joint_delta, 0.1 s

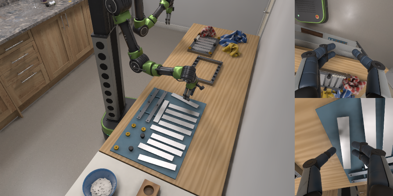R joints 22 16 91 41 -101 103, 554 -338 929, 0 0 -100, -43 -90 0, 39, tips 0 -28 145, 12 27 147, -12 27 147. L joints 52 -4 130 -22 -92 -151, 274 534 1010, 0 0 -100, 3 100 0, 41, tips 0 30 146, 12 -29 147, -12 -29 147. Torso joints 697. Base. Camera 524 -1404 1904, -16 70 -69, 97 22 0

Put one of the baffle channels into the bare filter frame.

R502501496500501497501t500500500i500500500m500500500 L500500500500500500501t500500500i500500500m500500500
